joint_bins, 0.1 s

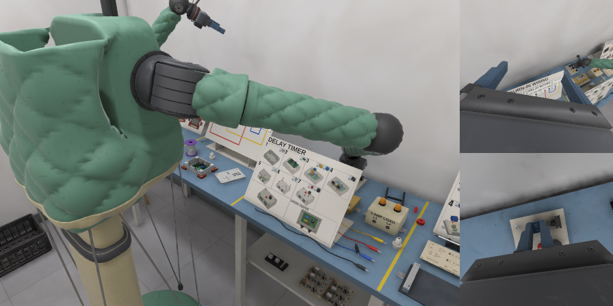R joints 71 47 -105 74 -120 38 48, 935 -431 32, 46 -1 -89, -3 -100 0, 15. L joints 50 47 -18 128 -117 83 16, 728 242 656, 74 -45 -51, -56 -82 -9, 110. Torso joints 866. Base. Camera -374 -815 840, 65 59 -49, 67 -74 -1

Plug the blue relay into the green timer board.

129 129 128 129 128 129 128 0 128 128 128 128 128 128 128 255 128 128 128 128
